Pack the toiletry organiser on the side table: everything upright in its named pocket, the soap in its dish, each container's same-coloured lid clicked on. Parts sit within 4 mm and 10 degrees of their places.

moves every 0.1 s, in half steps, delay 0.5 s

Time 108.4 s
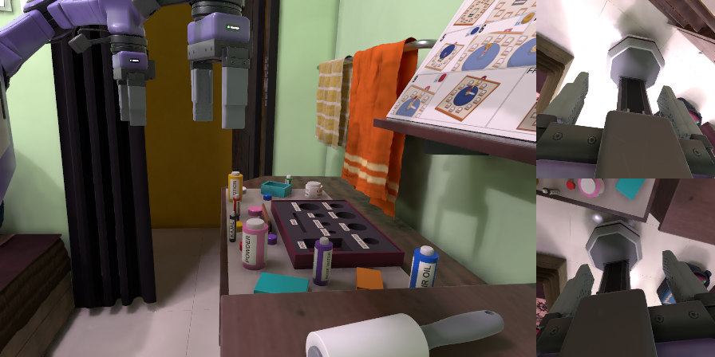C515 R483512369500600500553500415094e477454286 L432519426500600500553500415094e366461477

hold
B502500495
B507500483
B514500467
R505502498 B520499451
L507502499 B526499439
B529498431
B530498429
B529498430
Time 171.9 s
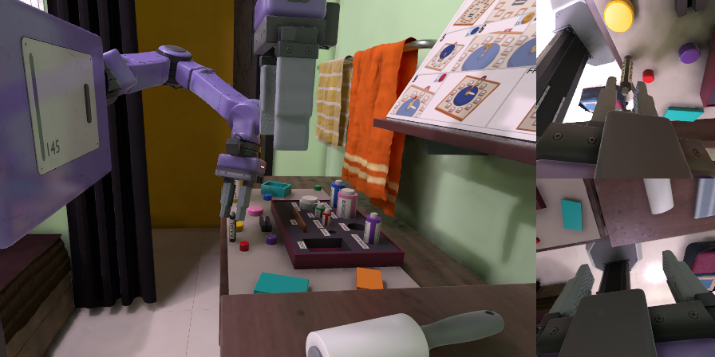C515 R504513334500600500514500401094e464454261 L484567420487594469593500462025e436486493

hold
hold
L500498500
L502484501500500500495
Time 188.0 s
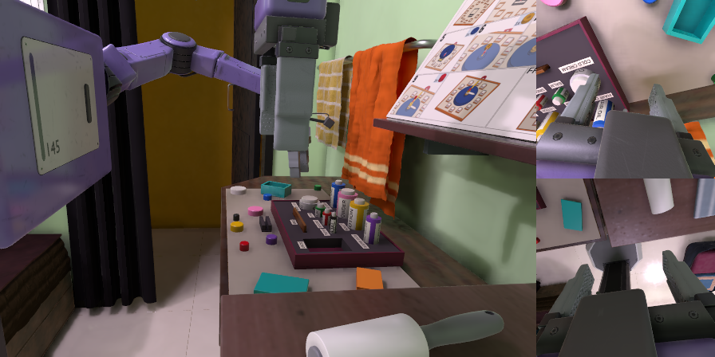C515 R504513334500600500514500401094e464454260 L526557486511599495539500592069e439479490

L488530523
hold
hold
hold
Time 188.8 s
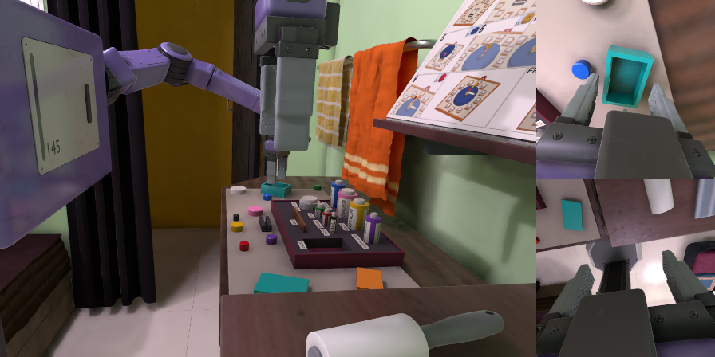C515 R504513334500600500514500401094e464454261 L510570514500600500544500590069e435485493

hold
L499508497500502500500
L500516496
L500520496
L501518498
L500514500
L500514500
hold
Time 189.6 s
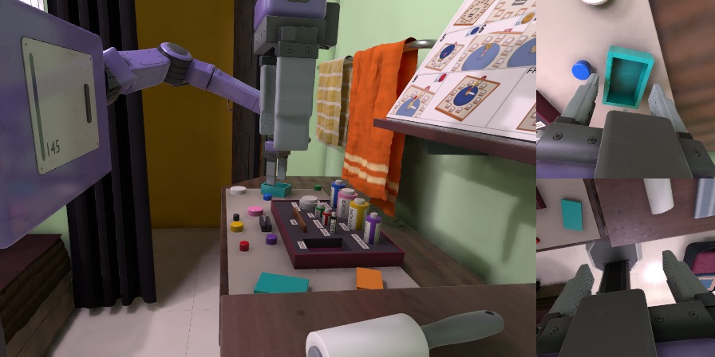C515 R504513334500600500514500401094e464454261 L510571513500600500544500590069e435485493

hold
hold
L500500500500500500483
hold
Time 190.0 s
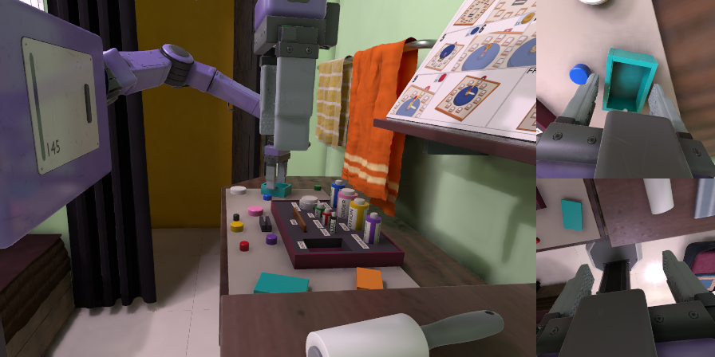C515 R504513334500600500514500401094e464454261 L510574513500600500545500590069e436486493

hold
hold
L500496500
L497484497500500500493
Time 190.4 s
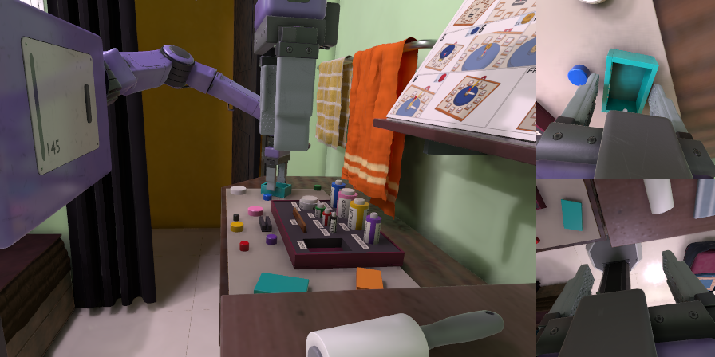C515 R504513334500600500514500401094e464454261 L510575513500600500545500590069e436487493

L490468489500500500504
L472454466500496500500
L452448441500492500500
L440452412500488500500
L436460393499486502500
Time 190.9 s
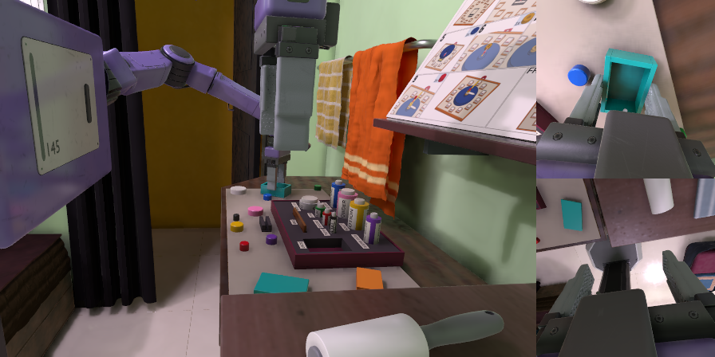C515 R504513334500600500514500401094e464454261 L510575513500600500545500590057e436487493

L442468380499484502500e431520513
L449474373499484502500e445532511
L462478369499482502500e471530507
L471482367499482502500e495508502
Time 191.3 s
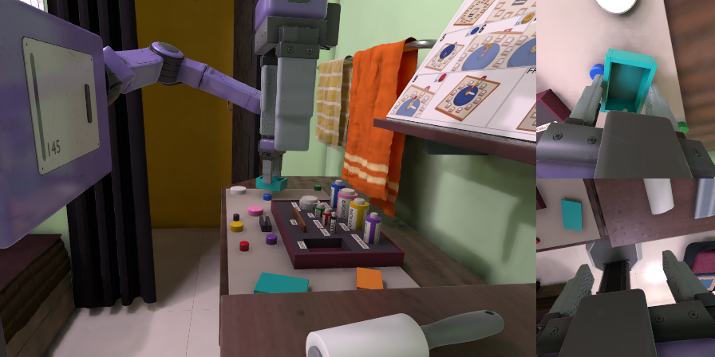C515 R504513334500600500514500401094e464454261 L505568507500600501542499591057e429484495

L483484366497480501500e522476494
L495486364498480499500
L506488363498478499500
L517490363500478500500
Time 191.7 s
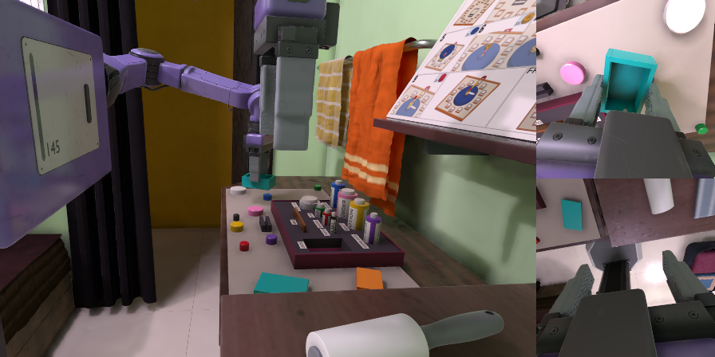C515 R504513334500600500514500401094e464454261 L496562487500600501534499594057e415488498

L530490364497478501500
L539494367497480501500
L553496370498480499500
L562498374498480499500
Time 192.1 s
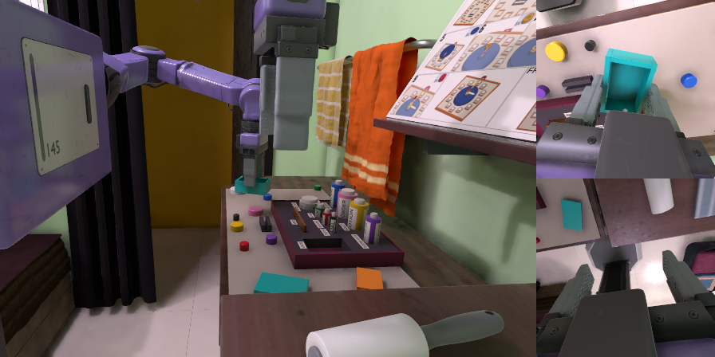C515 R504512334500600500514500401094e464454261 L494559464500600501522499597057e417486497

L575500380498480499500
L583504386498480499500
L594508393496482498500
L598514401496482498500
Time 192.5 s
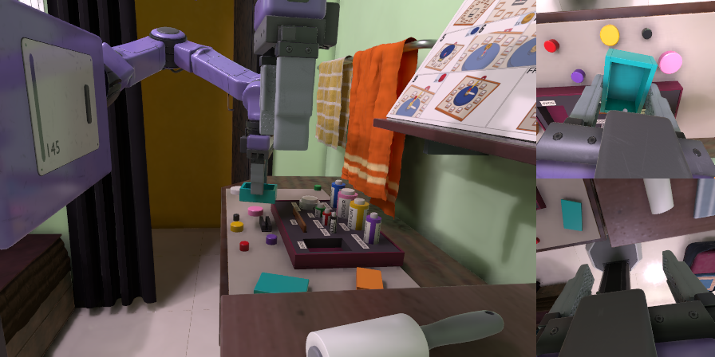C515 R504512334500600500514500401094e464454261 L498558445500600501511499599057e434475491

L603522415498484499500
L600532428498486499500
L579540450
L553542469499494497500
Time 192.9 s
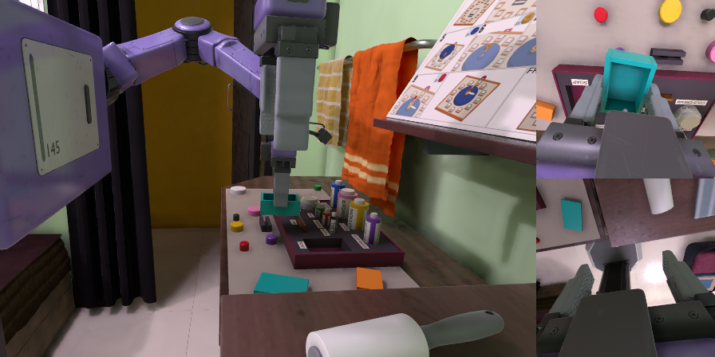C515 R504513334500600500514500401094e464454261 L509558425499600501500499600057e453471477

L528530486
L511516494
hold
hold
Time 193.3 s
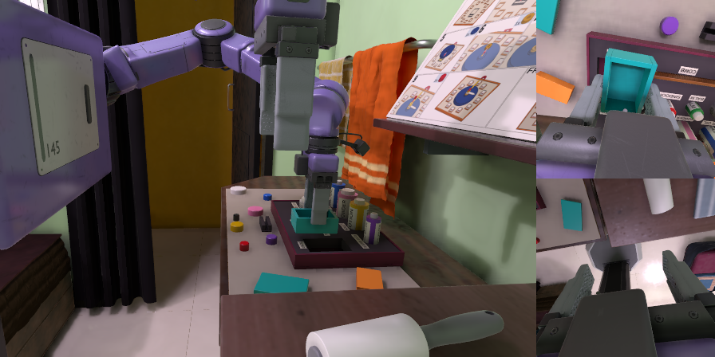C515 R504513334500600500514500401094e464454261 L528562409499600501489499599057e469475462

hold
L499502502
L498506504
L498508504
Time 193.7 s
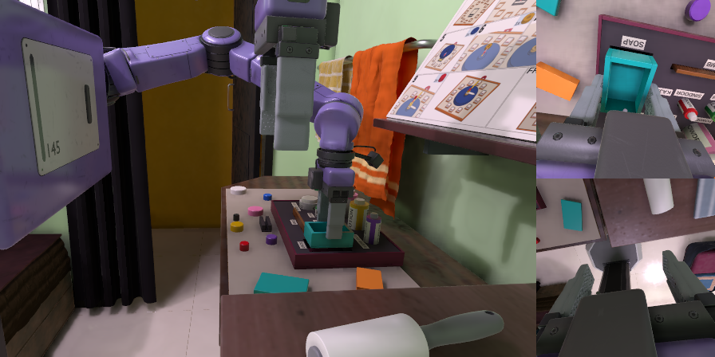C515 R504513334500600500514500401094e464454261 L533567406500600500487500599057e474479456

L499510502
L500512500
L500512500
L500512500
L500510500
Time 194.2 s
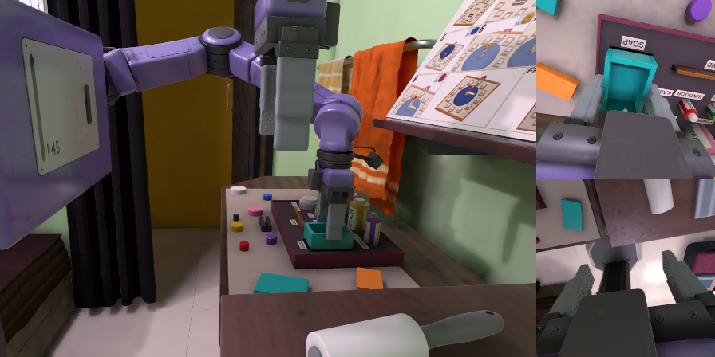C515 R504513334500600500514500401094e464454261 L533567407500600500487500599057e474480456

L500512500
L498512499
L498512499
L498512499
